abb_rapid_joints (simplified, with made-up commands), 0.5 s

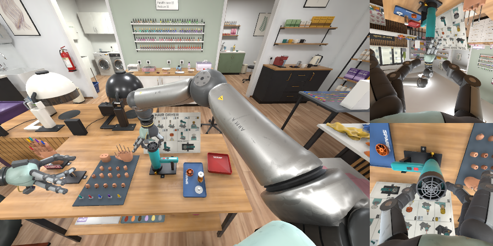R joints 110 2 -129 65 -63 34 77, 643 -59 218, -1 0 -100, 23 97 0, 51, tips 0 -35 144, 23 96 135, 0 34 146, -23 96 135. L joints 82 69 -91 86 -32 56 -38, 593 268 301, 16 -93 -34, 99 17 1, 43, tips 0 32 145, 23 -103 129, 0 -29 147, -23 -103 129. Torso joints 767. Base. Head -24 36. Camera 136 -32 729, 74 -32 -59, -40 -92 0
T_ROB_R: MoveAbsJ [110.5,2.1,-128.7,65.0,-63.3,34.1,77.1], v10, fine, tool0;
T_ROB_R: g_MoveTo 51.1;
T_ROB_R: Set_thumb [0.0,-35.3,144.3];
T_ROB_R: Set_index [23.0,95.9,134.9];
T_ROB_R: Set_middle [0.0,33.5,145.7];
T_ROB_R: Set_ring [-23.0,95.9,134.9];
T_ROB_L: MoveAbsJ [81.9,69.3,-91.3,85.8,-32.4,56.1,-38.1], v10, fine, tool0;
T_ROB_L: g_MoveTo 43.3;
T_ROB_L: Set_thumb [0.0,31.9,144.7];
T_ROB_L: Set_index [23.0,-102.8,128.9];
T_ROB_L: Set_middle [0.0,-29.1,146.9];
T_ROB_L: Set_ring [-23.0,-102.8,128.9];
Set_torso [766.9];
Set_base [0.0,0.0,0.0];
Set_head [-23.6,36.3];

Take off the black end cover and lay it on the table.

T_ROB_R: MoveAbsJ [115.0,4.9,-128.2,67.0,-66.8,36.6,74.6], v100, fine, tool0;
T_ROB_R: g_MoveTo 36.5;
T_ROB_R: Set_thumb [0.0,12.1,120.6];
T_ROB_R: Set_index [23.0,86.6,141.1];
T_ROB_R: Set_middle [0.0,-31.1,100.7];
T_ROB_R: Set_ring [-23.0,86.6,141.1];
T_ROB_L: MoveAbsJ [81.9,69.3,-91.3,85.8,-32.4,56.0,-38.0], v10, fine, tool0;
T_ROB_L: g_MoveTo 43.5;
T_ROB_L: Set_thumb [0.0,31.7,144.4];
T_ROB_L: Set_index [23.0,-103.2,128.1];
T_ROB_L: Set_middle [0.0,-29.5,147.0];
T_ROB_L: Set_ring [-23.0,-103.2,128.1];
Set_base [-0.1,-0.1,0.0];
Set_head [-23.5,36.3];
